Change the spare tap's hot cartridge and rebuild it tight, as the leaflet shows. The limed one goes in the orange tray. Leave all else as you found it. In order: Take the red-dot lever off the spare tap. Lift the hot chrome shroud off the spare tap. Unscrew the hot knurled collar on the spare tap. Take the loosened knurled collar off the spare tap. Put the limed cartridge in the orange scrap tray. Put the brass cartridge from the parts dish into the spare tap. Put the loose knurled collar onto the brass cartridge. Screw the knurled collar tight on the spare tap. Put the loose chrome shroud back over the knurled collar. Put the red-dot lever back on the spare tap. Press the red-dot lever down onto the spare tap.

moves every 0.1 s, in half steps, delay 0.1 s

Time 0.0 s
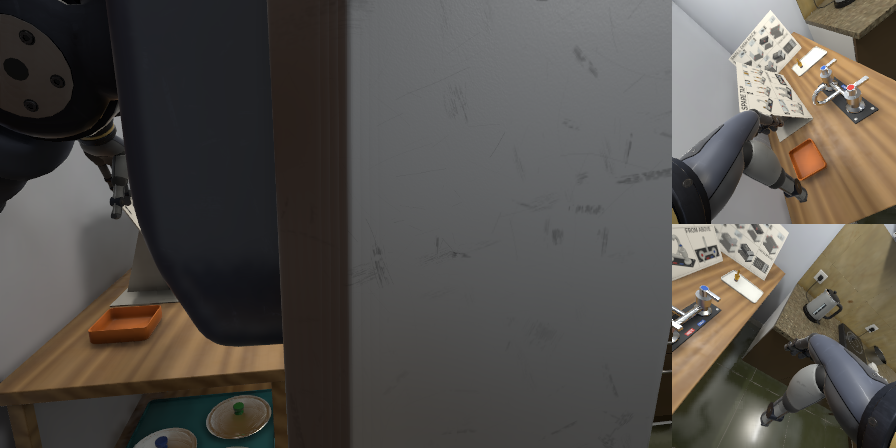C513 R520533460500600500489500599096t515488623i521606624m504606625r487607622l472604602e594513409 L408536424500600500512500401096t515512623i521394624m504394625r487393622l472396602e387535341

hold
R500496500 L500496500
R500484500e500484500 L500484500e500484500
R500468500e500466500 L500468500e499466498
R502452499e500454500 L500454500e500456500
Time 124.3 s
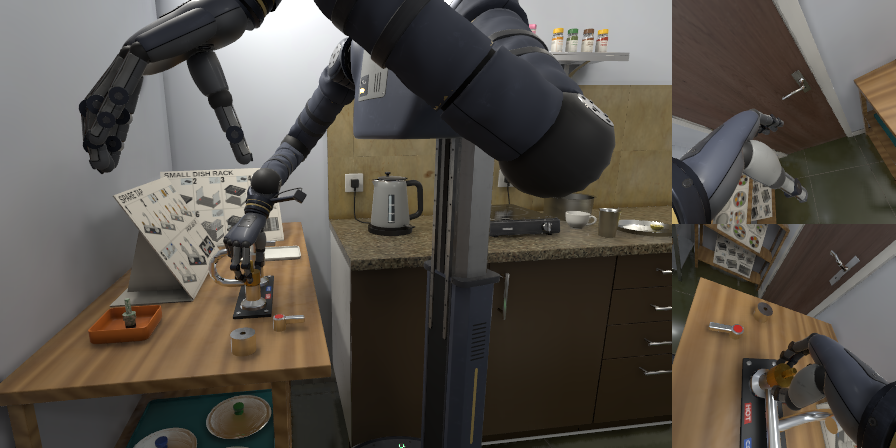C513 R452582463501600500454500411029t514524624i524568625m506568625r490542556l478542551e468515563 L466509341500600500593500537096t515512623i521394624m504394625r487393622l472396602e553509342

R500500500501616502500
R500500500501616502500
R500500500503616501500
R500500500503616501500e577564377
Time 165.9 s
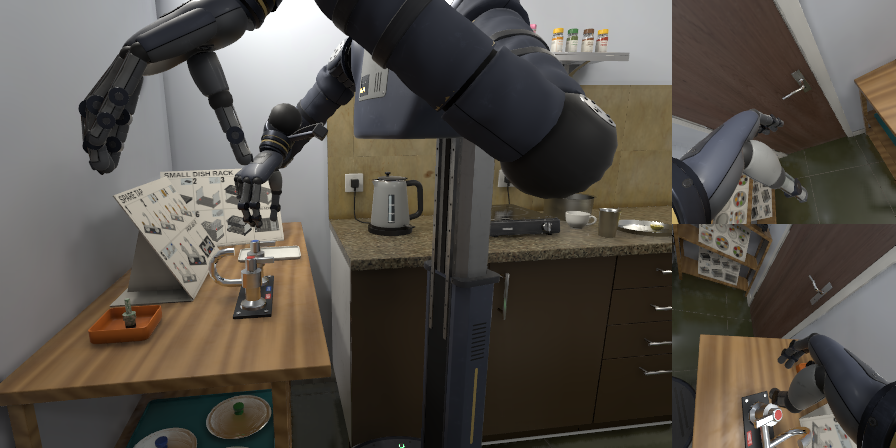C513 R465546446500600499452500412040t515519624i523574626m507574625r490540566l478539559e457518545 L466509341500600500593500537096t515512623i521394624m504394625r487393622l472396602e553509342

hold
hold
hold
hold
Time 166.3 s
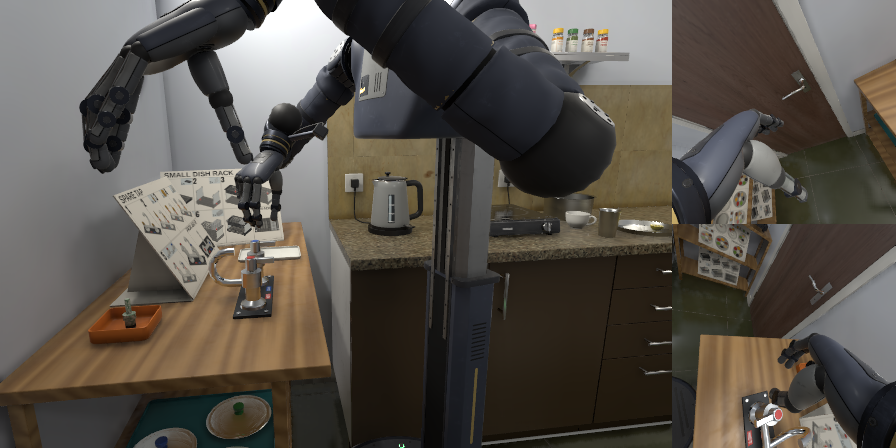C513 R465546447500600499452500412040t515519624i523574626m507574625r490540566l478539559e457518545 L466509341500600500593500537096t515512623i521394624m504394625r487393622l472396602e553509342

hold
hold
hold
hold
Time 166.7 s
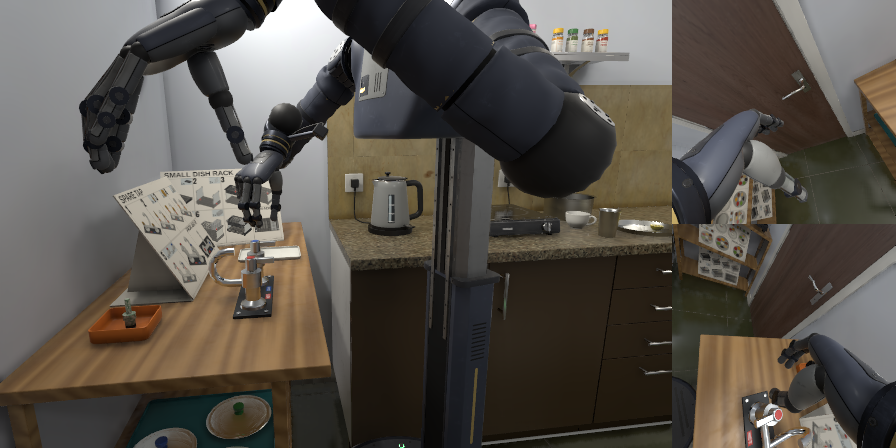C513 R465546447500600499452500412040t515519624i523574626m507574625r490540566l478539559e457518545 L466509341500600500593500537096t515512623i521394624m504394625r487393622l472396602e553509342

hold
hold
hold
hold
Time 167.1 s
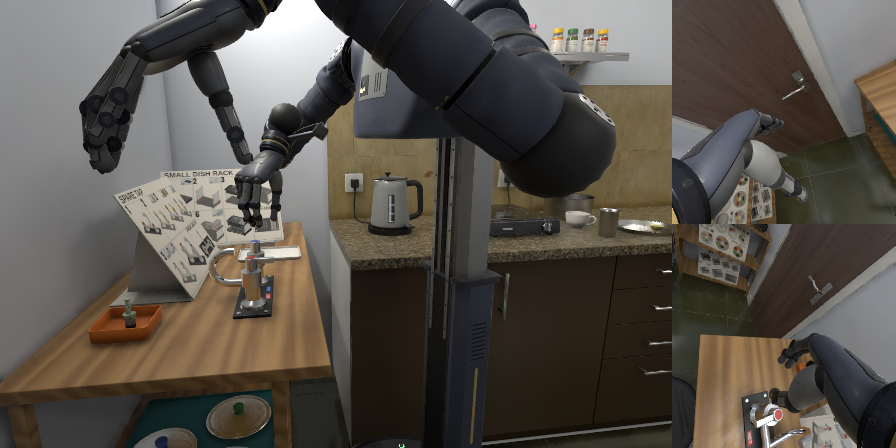C513 R465546446500600499452500412040t515519624i523574626m507574625r490540566l478539559e457518545 L466509341500600500593500537096t515512623i521394624m504394625r487393622l472396602e553509342

done
